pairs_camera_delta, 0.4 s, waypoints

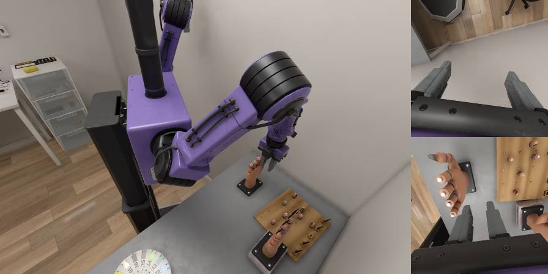R 248 113 763, -1 75 66, 66 51 -56, 26. L -106 -552 954, -1 75 66, -28 -64 72, 94. Base. Camera 816, 1 -75 -66

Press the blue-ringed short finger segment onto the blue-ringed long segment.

R: position x=+123 y=+131 z=+1 rotation rx=-0.3 ry=+0.0 rz=-0.2 | L: position x=+1 y=+0 z=+0 rotation rx=+0.0 ry=-0.1 rz=+0.1 | base forward=+0 left=+0 turn_left=+0.0
